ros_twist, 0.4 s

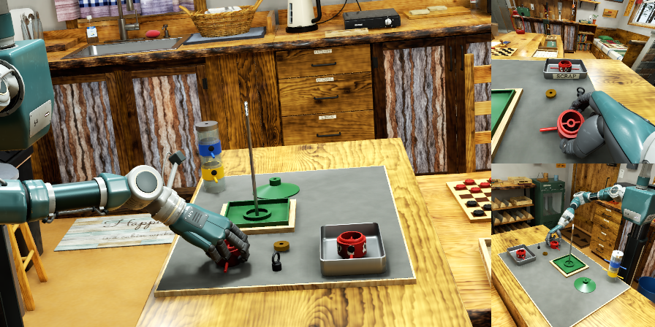R 545 -241 37, 20 45 -87, 91 -41 0, 53, tips 15 12 125, 24 80 125, 6 80 125, -10 40 66, -21 39 60. Base. Camera 790 -1610 644, -13 95 -30, 99 11 -10

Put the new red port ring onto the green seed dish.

twist: {linear: {x: 0.000, y: 0.000, z: 0.000}, angular: {x: 0.00, y: 0.00, z: 0.00}}
gripper: {position: 0.035}
thumb: {thumb_x: 0.003, thumb_y: 0.055, thumb_z: -0.005}
index: {index_x: -0.003, index_y: -0.033, index_z: -0.002}
middle: {middle_x: 0.000, middle_y: -0.027, middle_z: -0.005}
ring: {ring_x: 0.000, ring_y: 0.000, ring_z: -0.010}
little: {little_x: 0.004, little_y: 0.000, little_z: -0.008}
cmd_vel: {linear: {x: 0.000, y: 0.000}, angular: {z: 0.000}}
